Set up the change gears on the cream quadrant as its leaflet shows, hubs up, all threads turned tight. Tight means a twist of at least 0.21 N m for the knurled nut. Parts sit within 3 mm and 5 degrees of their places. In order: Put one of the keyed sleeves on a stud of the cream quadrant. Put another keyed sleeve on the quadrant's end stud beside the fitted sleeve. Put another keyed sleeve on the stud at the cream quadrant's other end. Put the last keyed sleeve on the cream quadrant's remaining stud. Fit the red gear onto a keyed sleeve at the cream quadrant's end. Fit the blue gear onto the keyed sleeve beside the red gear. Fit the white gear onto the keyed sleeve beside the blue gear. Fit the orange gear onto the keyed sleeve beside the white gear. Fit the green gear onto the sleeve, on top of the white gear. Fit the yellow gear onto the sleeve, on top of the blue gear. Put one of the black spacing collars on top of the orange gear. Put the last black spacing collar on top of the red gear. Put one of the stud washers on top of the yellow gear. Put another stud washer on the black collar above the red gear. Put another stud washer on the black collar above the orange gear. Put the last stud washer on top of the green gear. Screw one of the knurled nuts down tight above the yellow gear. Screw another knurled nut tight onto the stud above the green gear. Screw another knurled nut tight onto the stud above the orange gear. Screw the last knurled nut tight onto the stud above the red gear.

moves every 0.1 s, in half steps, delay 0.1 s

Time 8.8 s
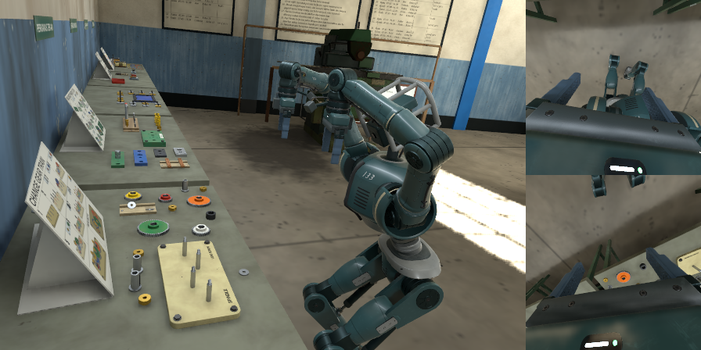C520 R525578577500600500505500400110e576543629 L556576510500600500495500600110e599551457

hold
R500496500 L500496500
R500486500e500486500 L500488500e500486500
R500474500e500472500 L500474500e500472500
R500464500e500462500 L500462500e500462500
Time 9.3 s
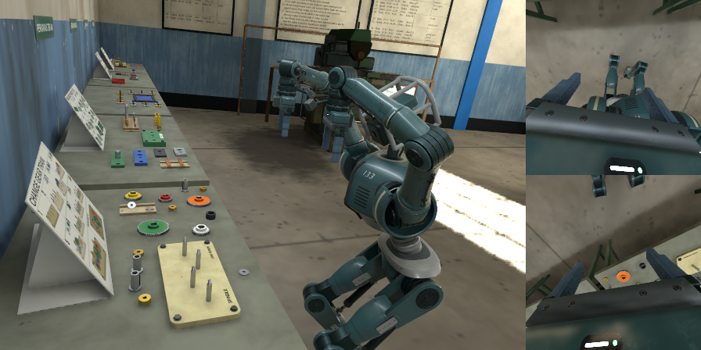C520 R525576577500600500505500400110e576542628 L556574510500600500495500600110e599549457

R500454500e500460498 L500454500e498458502
R500448500e499460496 L500448500e499456504
R500454500e500460498 L500454500e498458502
R500460500e500460500 L500460500e500460500
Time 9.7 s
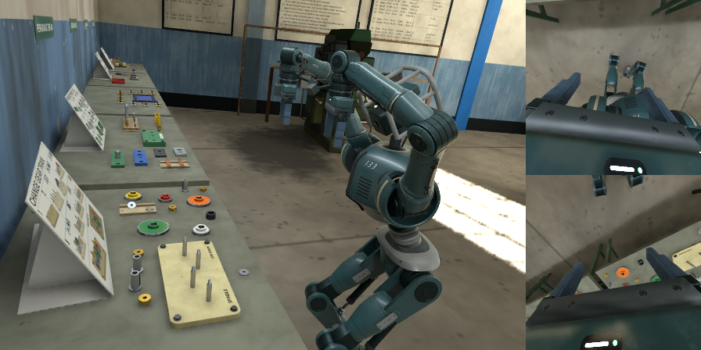C520 R525565577500600500505500400110e576533628 L556564510500600500495500600110e599540457

R500460500e500460500 L500462500e500460500
R500464500e500460502 L500464500e500462498
R500460500e500460500 L500460500e500460500
R500462500e500460500 L500462500e500460500
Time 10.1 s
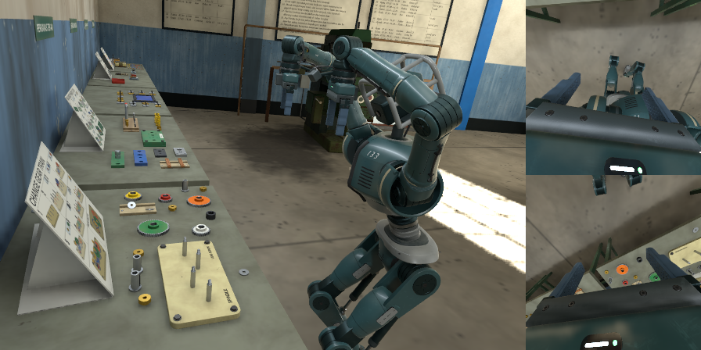C520 R525555577500600500505500400110e576522628 L556554510500600500495500600110e599529457

R500460500e500460500 L500460500e500460500
R500462500e500460500 L500462500e500460500
R500460500e500460500 L500460500e500460500
R500460500e500460500 L500460500e500460500
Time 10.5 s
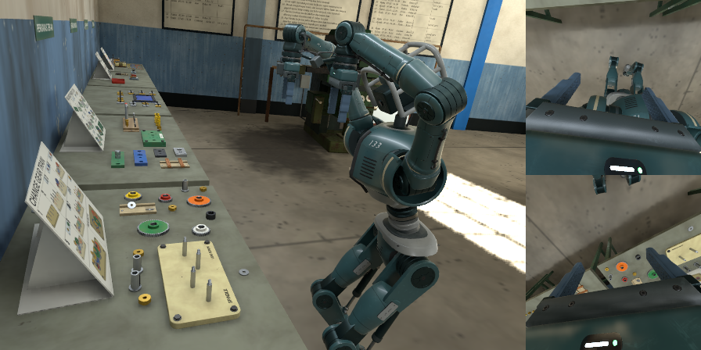C520 R525547577500600500505500400110e576513628 L556545510500600500495500600110e599520457

R500460500e500460500 L500460500e500460500
R500468500e500460502 L500468500e500462498
R500480500e501466504 L500480500e501468494
R500490500
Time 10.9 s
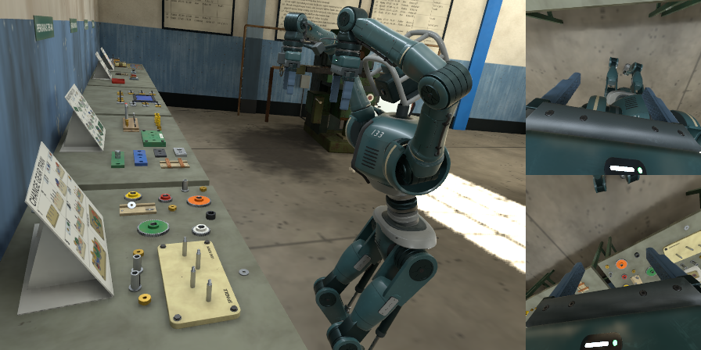C520 R525540577500600500505500400110e576504628 L556538510500600499495501600110e599512457

L500498500
hold
hold
L500498500
R500500500
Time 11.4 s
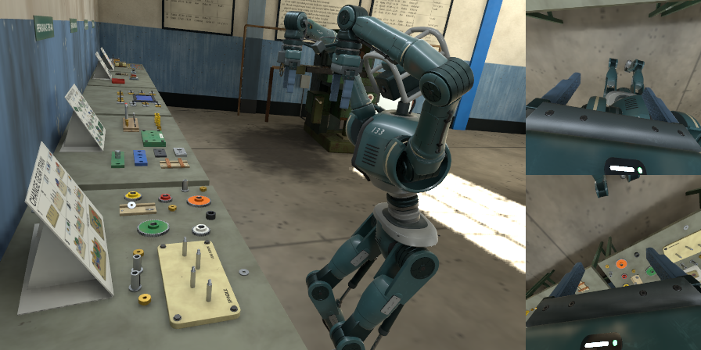C520 R525539577500600500505500400110e576504628 L556538510500600500495500600110e599512457

B503499505
B510498515
B517497525
B523496535
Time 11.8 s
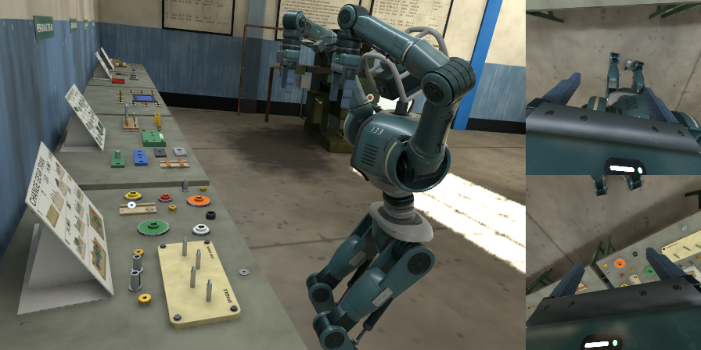C520 R520539573499600500509500400110e570504627 L554538508500600500491500600110e599512456

B530494544
B535493553
B540493560
B544493565
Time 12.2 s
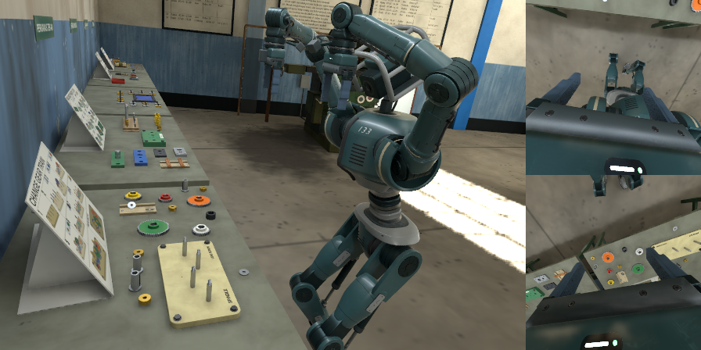C520 R507539560499600500523500403110e552504622 L549538500500600500478500597110e600512455

B548493571
B550493575
B552492578
B552492579
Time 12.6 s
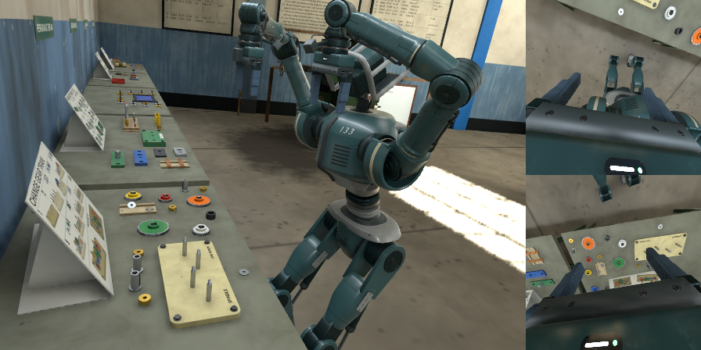C520 R488539535499600500544500410110e520504605 L542538485500600500457500590110e602512453

B551492578
B551493577
B549493573
B546493569
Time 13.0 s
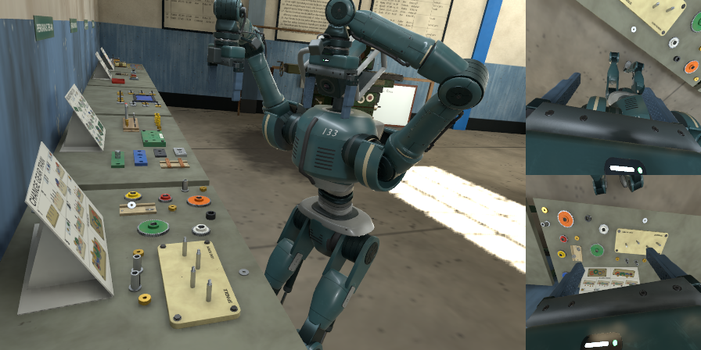C520 R474540500500600500566500425110e483504572 L539538466500600500434500576110e606512451

B542493563
B537493556
B532494549
B527495541
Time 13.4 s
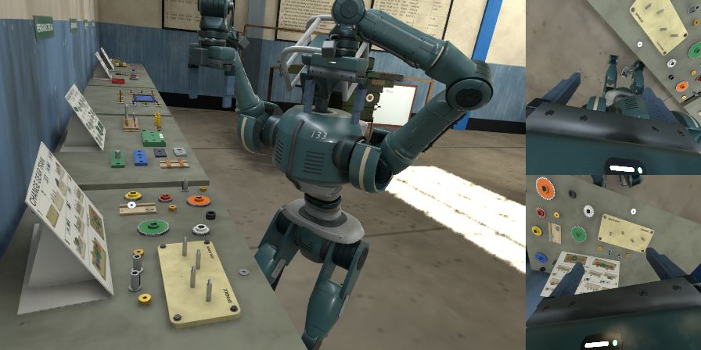C520 R470540475500600500578500438110e466504548 L540538454500600500422500563110e609512451

B520496531
B513497520
B507499510
hold
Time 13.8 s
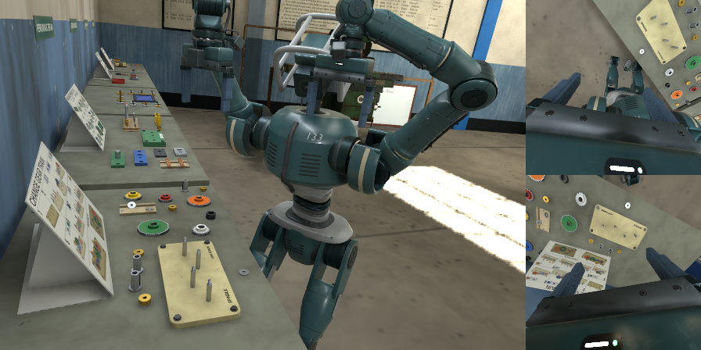C520 R469540465499600500582500443110e461504538 L541538449500600500418500557110e610512451

hold
hold
hold
hold
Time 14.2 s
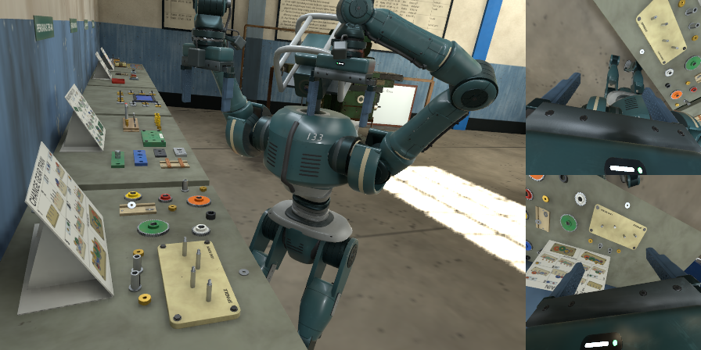C520 R470539465499600500582500443110e460504538 L541538449500600500418500557110e610512450

hold
hold
hold
Re481512493
Re464522488
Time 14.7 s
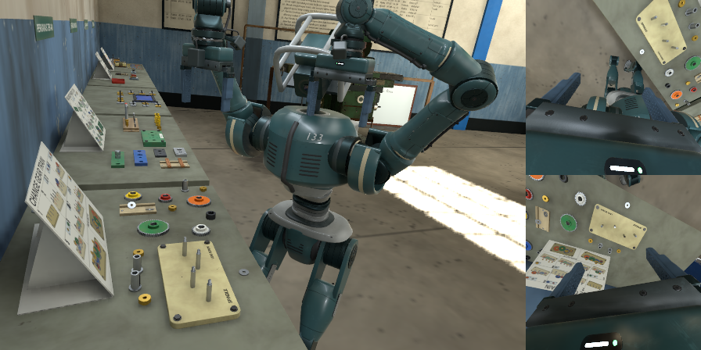C520 R470539465499600500582500443110e459505537 L541538449500600500418500557110e610512450

Re459526484
Re463528482
Re464532479
Re468532479
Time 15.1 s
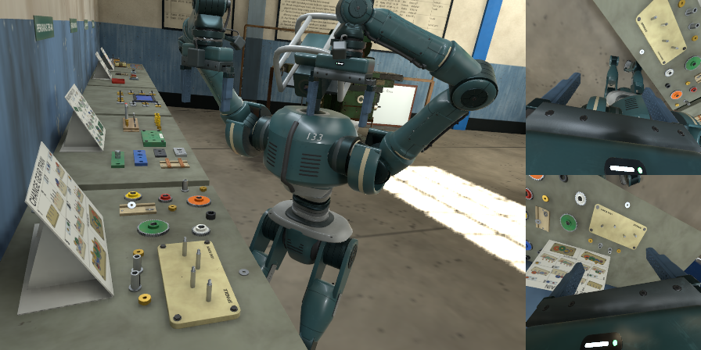C520 R470539465500600500582500443110e450511533 L541538449500600500418500557110e610512450

Re472532476
Re474534474
R498500500e478530475
Re488518486
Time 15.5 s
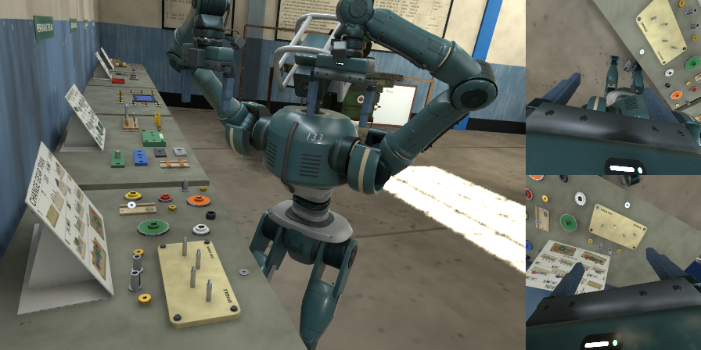C520 R469539465500600500582500443110e444518528 L541538449500600500418500557110e610512450

hold
hold
R500488510502504500460e506488511 L515496494
R494482525502510500460e507478529 L532498485
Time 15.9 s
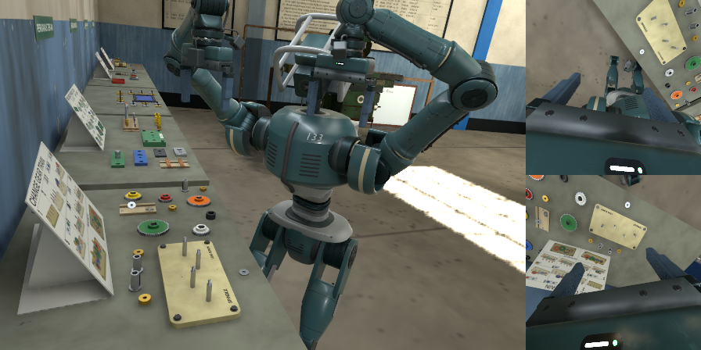C520 R469539466500600500582500442110e444518528 L542538448501600500418501557110e611512450

R488506551502516498460e492478564 L545524479e536540472
R481536574503522495460e476484591 L551554476
R477554583505526495460e463502595 L549572474
R477560585507528495460e455520586 L547580476
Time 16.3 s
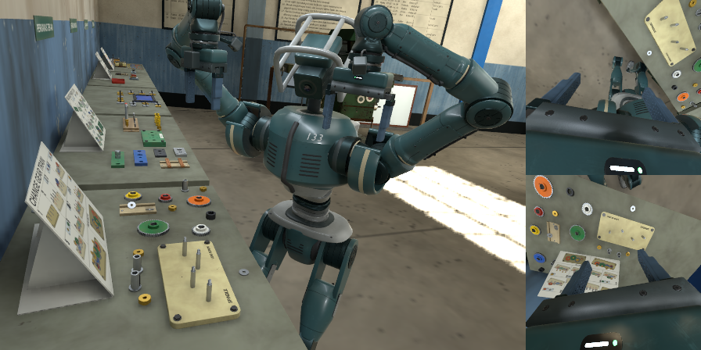C520 R466543478502600502573500432078e442515541 L551545444500600500418500557110e618520446

R479562584507528493465e456532582 L547582476
R477562585505530493500 L547584476e544582473
R477560585505532493500 L545582477
R479560584505532493500 L547582476
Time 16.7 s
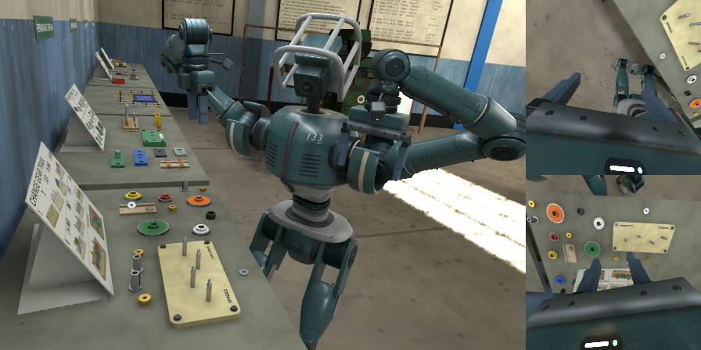C520 R460558499508600505553500415038e430524565 L563566438500600500418500557110e632540440

R477560585507534491500 L547584478
R477560583505534491500 L547584478
R477562585505534491500 L547584476
R479560584505534491500 L545582477502500498500
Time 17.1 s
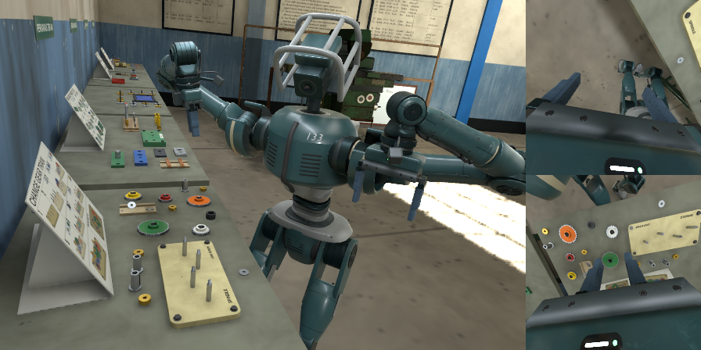C520 R455572518517599505529500404038e424542584 L573585433499600500418500557110e642559442

R479560584503534491500 L543578479
R478558578503534491500 L540568482
R483542557503524493500 L526544488
R489524534502514498500 L511520494
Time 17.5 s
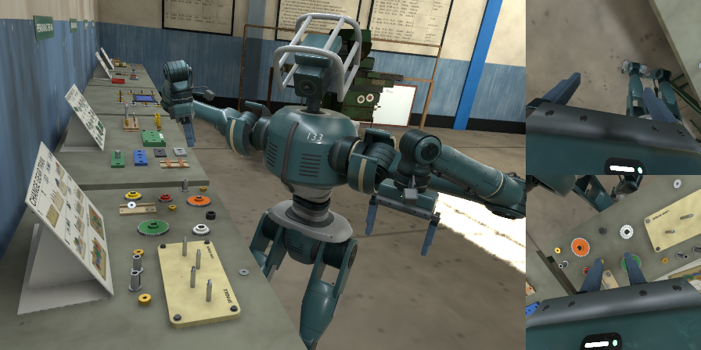C520 R451584535524597501506500400038e425567599 L581599429500600500418500557110e648573447

R493514519502508500500 L504508497
R493514519502508498500 L504506497
R493514521500510498500e513530520 L504508497
R494514523500510500500e521518529 L504508499
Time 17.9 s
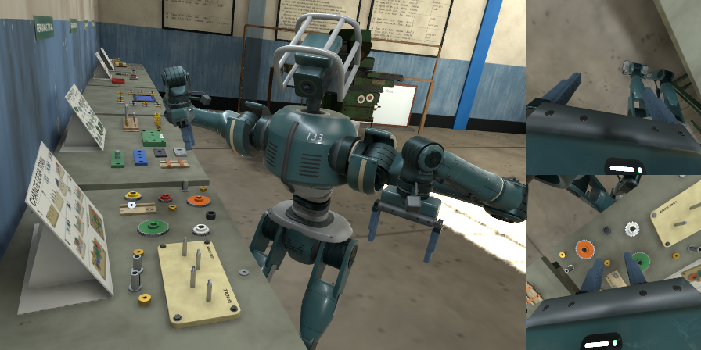C520 R450587539525597499499500400038e428574603 L582601428500600500418500557110e648574448

R494514523502508500500e531492542 L506508499e500506500
R494516525502510498500e534494545 L506506497
R486536549501520496500 L502504498
R480554576501530492500e600534595
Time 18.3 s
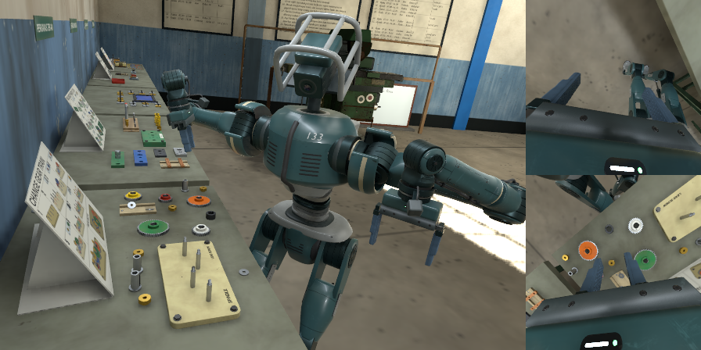C520 R448592546527596497489500401038e437576613 L583602428500600500418500557110e649576448

R479560586498534490500e627514597
R479560584499532492500e635490586
R479560584499532492500e629470562
R477562585497532494500e621456545
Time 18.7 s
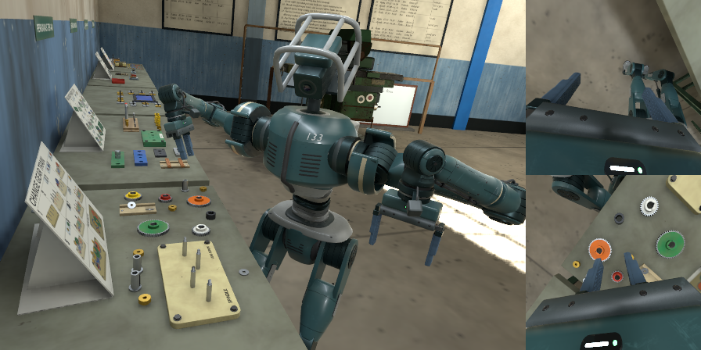C520 R443606565533594488464501407038e465575632 L583602428500600500418500557110e649576448

R477560585497530494500e604446528
R477560585497528494500e579466516
R477560585497528496500
R477560583497526496500
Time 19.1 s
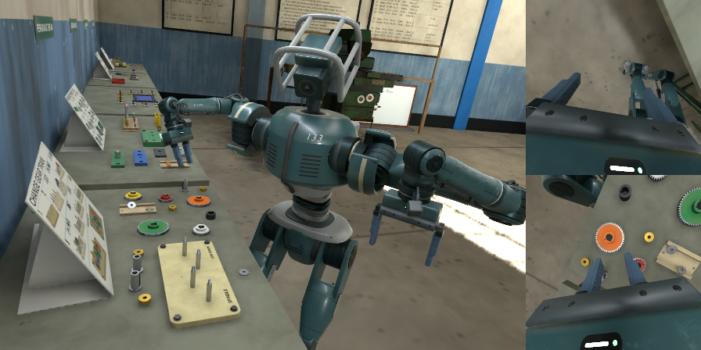C520 R438618581533592479447500415038e481568636 L583602428500600500418500557110e649576448

R478558578497520496500
R479556574497514496500e510488500
R483544559500508498500e500484500
R488530540e498496500
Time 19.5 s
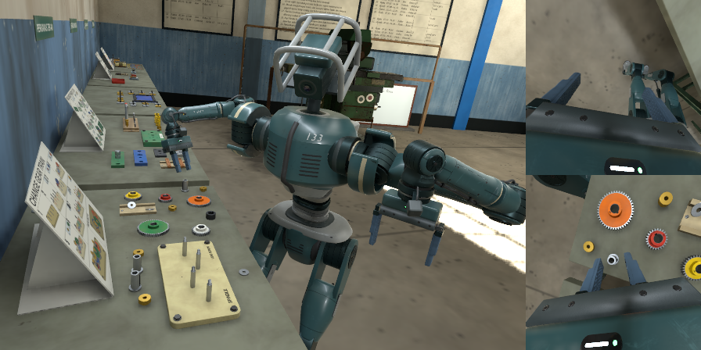C520 R434631599533590472435500424038e487569636 L583602428500600500418500557110e649576448

R493516519
hold
hold
hold
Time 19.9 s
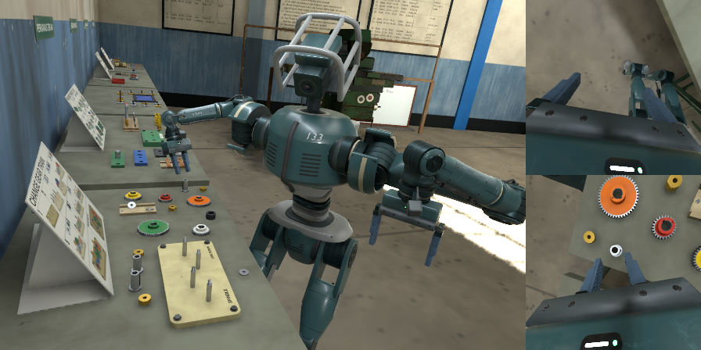C520 R433633602533590473435501424038e487569636 L583602428500600500418500557110e649576448

R503514493500500502500
R506530487
R510540484
R512542484e498502500
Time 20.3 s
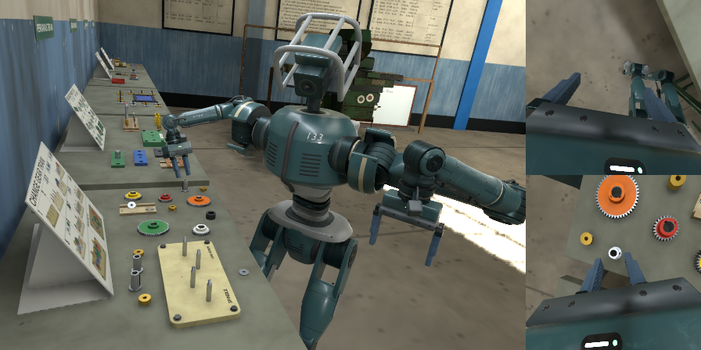C520 R434639600532591473435500424038e487570636 L583602428500600500418500557110e649576448

R510534488e498490500
R509524492e494486499
R506512497
hold
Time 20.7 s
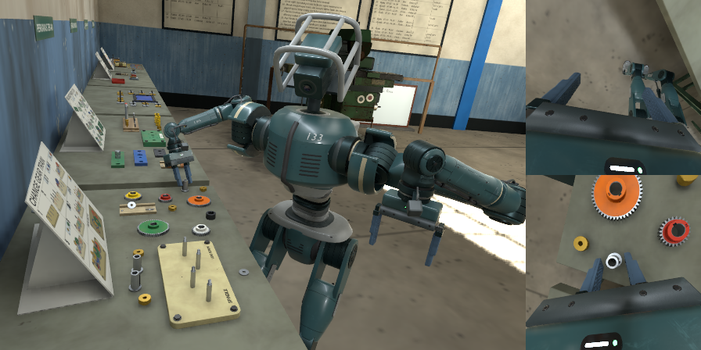C520 R436645598532591473435500424038e485568636 L583602428500600500418500557110e649576448

R500500500
R500500500500500500470
hold
hold
hold
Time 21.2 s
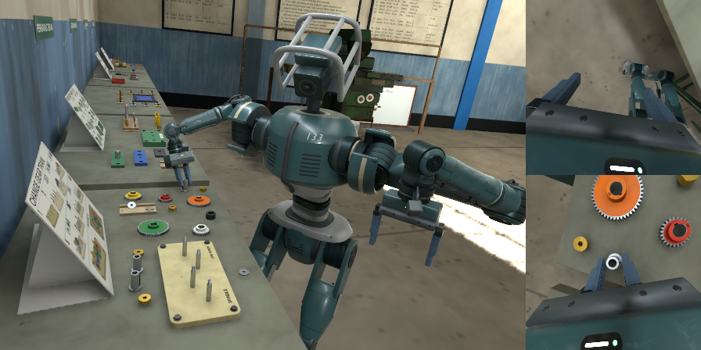C520 R436645598532591473435500424022e486568636 L583602428500600500418500557110e649576448

hold
hold
R500496500
R500478500e500476498
R501456492e499454496
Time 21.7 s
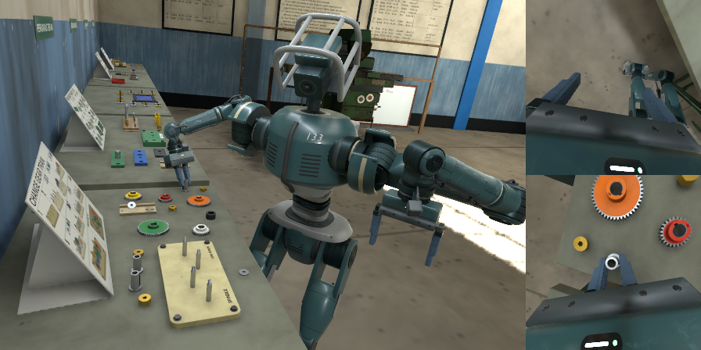C520 R436644598532591473435500424021e486566636 L583602428500600500418500557110e649576448

R508450460
R517454426
R522466407
R524476399
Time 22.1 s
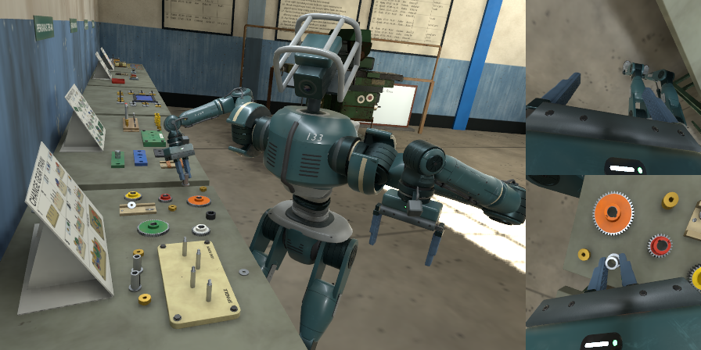C520 R438634587532591473435500424021e484560635 L583602428500600500418500557110e649576448

R524480397
R524480395e453506495
R524482395e440510489
R524482395e426510481
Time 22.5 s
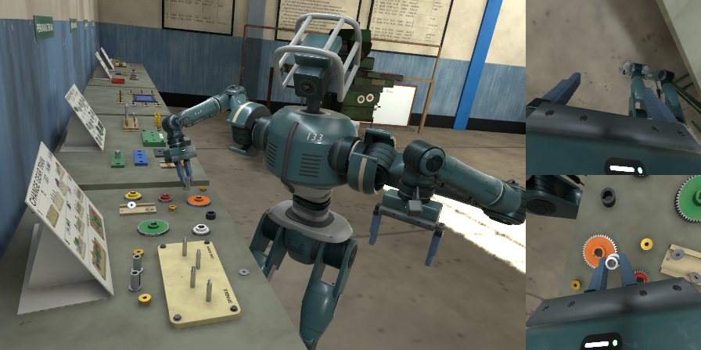C520 R444629564532591473435500424021e473560633 L583602428500600500418500557110e649576448

R524482395e417514477
R524482395e405516463
R524482395e399518453
R524480395e395524440
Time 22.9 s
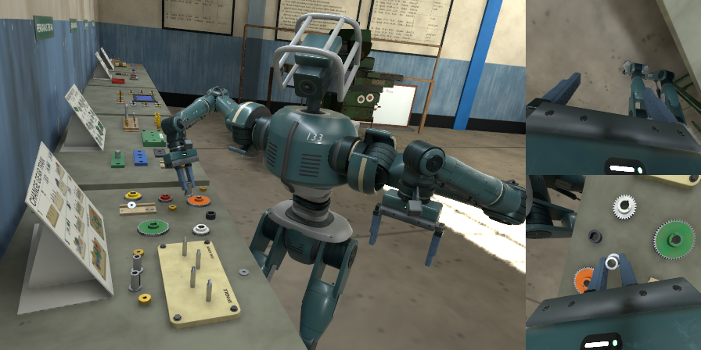C520 R450625541532591473435501424021e452563625 L583602428500600500418500557110e649576448

R523480393e393528424
R522482395
R524486395
R523490393498502502500
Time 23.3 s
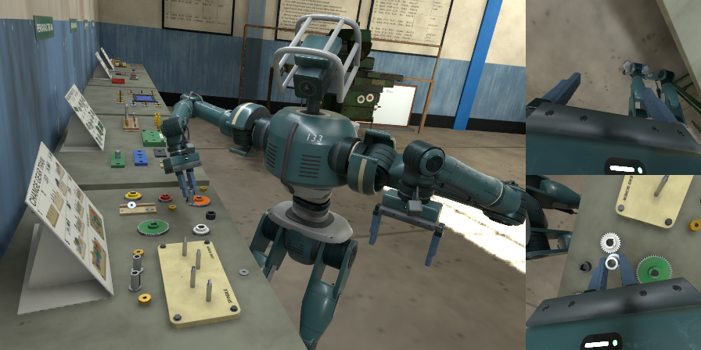C520 R455621518532591473435501424021e429571605 L583602428500600500418500557110e649576448

R523494391e427530374
R523498393e445522373
R523506393e459520373
R522510395500500500500
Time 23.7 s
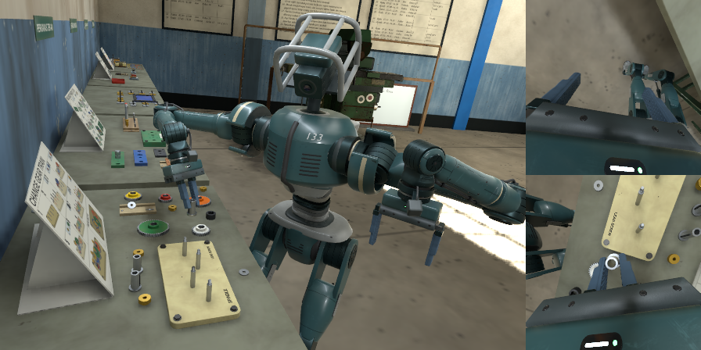C520 R461621494532591473435500424021e416577576 L583602428500600500418500557110e649576448

R520510400
R520508408
R515506427
R508504450
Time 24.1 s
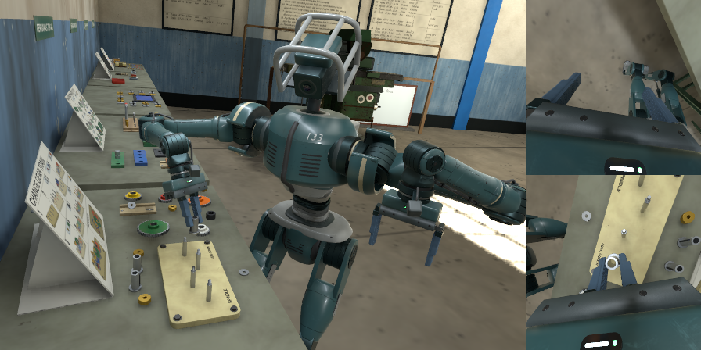C520 R466623473532591473435501424021e415580553 L583602428500600500418500557110e649576448

R500504476
hold
hold
hold
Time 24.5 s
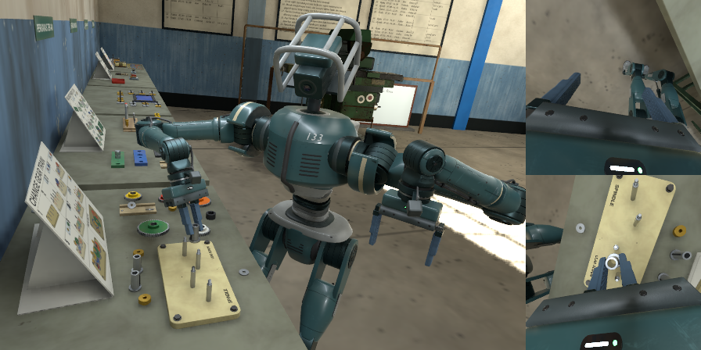C520 R467623468532591473435500424021e415581550 L583602428500600500418500557110e649576448

R500500500
R503500495
R505500493498500498500
R505502491
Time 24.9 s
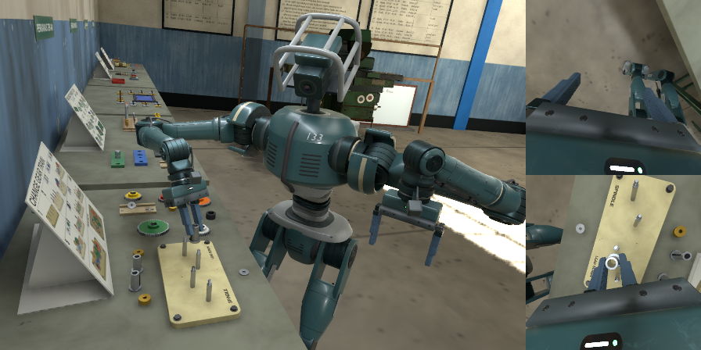C520 R467623467532591473435500424021e415581550 L583602428500600500418500557110e649576448

R505502491
R507502491
R507500491
R507500491
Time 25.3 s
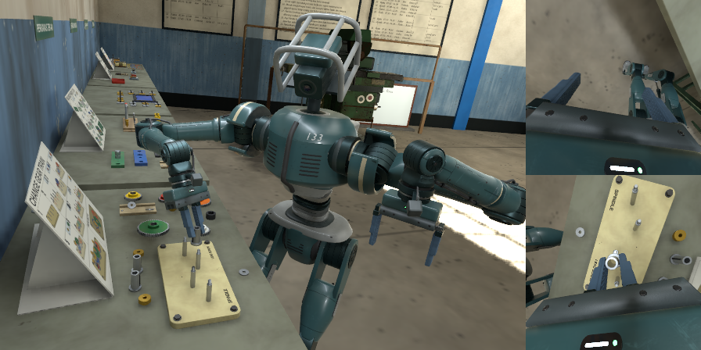C520 R469624466532590472435500424021e415582548 L583602428500600500418500557110e649576448

R505502491
R505502491
R507502491
R507502491
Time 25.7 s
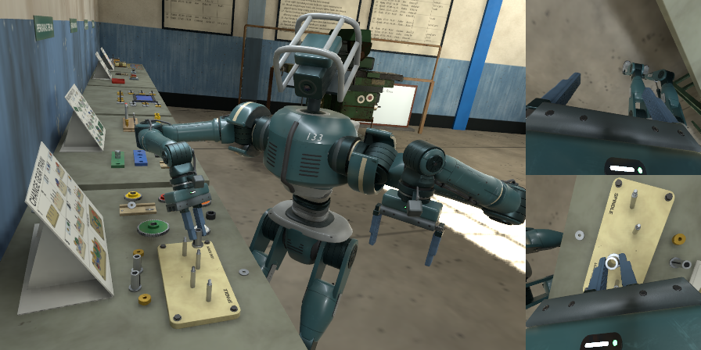C520 R470624463532590472435500424021e416582545 L583602428500600500418500557110e649576448

R505502493
R501506496
R500510498
R500510500
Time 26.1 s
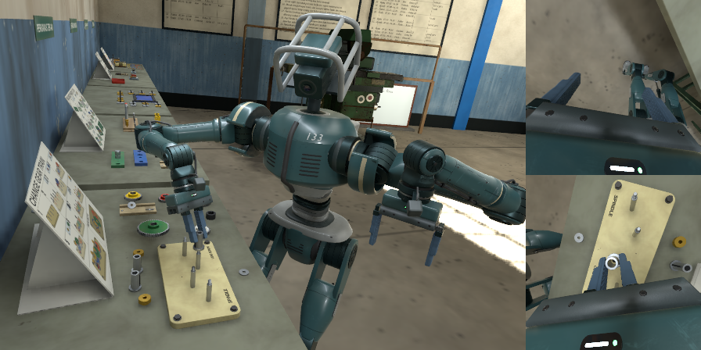C520 R470625462532590472435500424021e416583544 L583602428500600500418500557110e649576448

R502510500
R502512502
R500512502
R500510500
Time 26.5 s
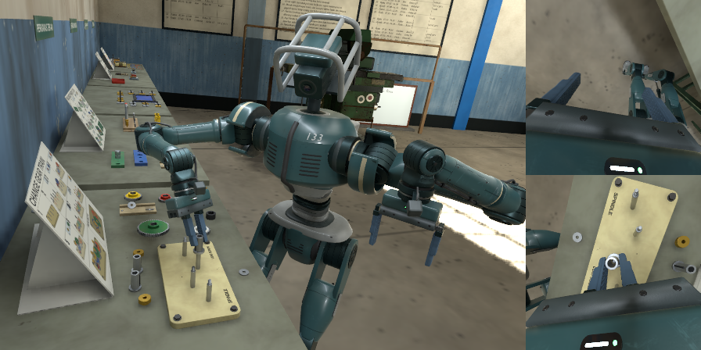C520 R471628462532590472435500424021e416584544 L583602428500600500418500557110e649576448

R500510500
R500510500
R500512500
R500512500
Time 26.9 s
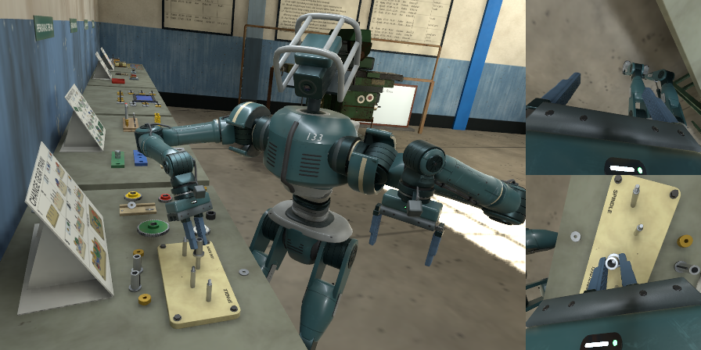C520 R471631462532590472435500424021e416585544 L583602428500600500418500557110e649576448

R500510500
R500510500
R500510500
R500510500
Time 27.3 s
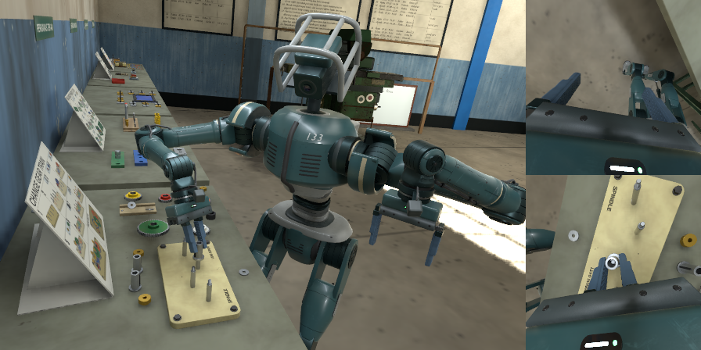C520 R471633462532590472435500424021e417586544 L583602428500600500418500557110e649576448

R500510500
R500510500
R500512500
R500512500
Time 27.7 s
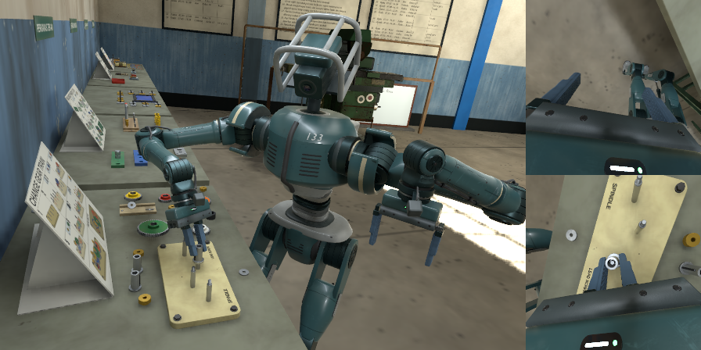C520 R471635462532590472435500424021e417587544 L583602428500600500418500557110e649576448

R500510500
R500510500
R500510500
R500510500
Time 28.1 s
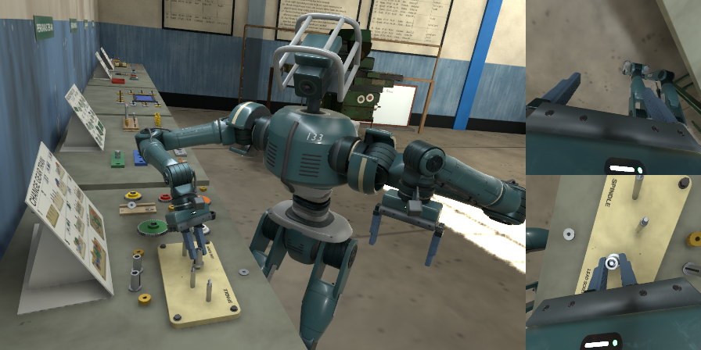C520 R471638462532590472435500424021e417588544 L583602428500600500418500557110e649576448

R500510500
R500512500
R500510500
R500506500
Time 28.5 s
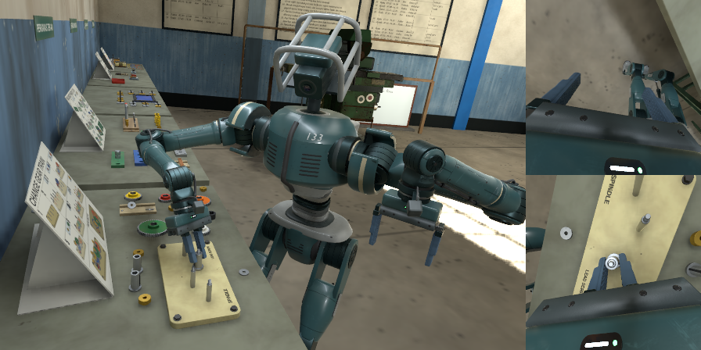C520 R471641462532590472435500424021e417589544 L583602428500600500418500557110e649576448

hold
hold
R500500500
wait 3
R500500500500500500510
R500500500500500500509
hold
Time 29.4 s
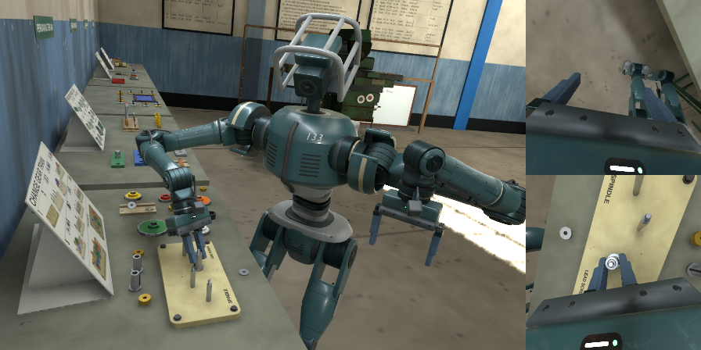C520 R471641462532590472435500424027e417589544 L583602428500600500418500557110e649576448

hold
R500492500
R500474500
R496454503500504500508
